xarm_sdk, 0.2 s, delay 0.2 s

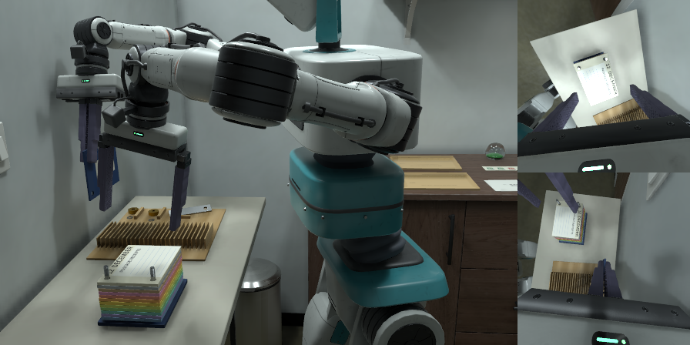R 552 -83 228, 10 35 -93, 95 -31 -2, 3. L 442 123 175, 16 -13 -98, 89 -41 20, 122. Base. Camera 360 1019 505, -14 -95 -29, -99 15 -3
right.set_servo_cartesian([551.7, -82.7, 228.0, -179.0, -21.4, 71.9])
right.set_gripper_position(22)
left.set_servo_cartesian([442.0, 123.4, 174.7, 168.4, 2.8, 64.9])
left.set_gripper_position(811)
base.move(0.0, 0.0, 0.0)

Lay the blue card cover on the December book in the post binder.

right.set_servo_cartesian([523.6, 8.0, 257.4, -157.1, -22.4, 46.8])
right.set_gripper_position(0)
left.set_servo_cartesian([433.2, 119.6, 226.1, 151.4, 4.0, 50.9])
base.move(-0.1, 0.0, 0.0)
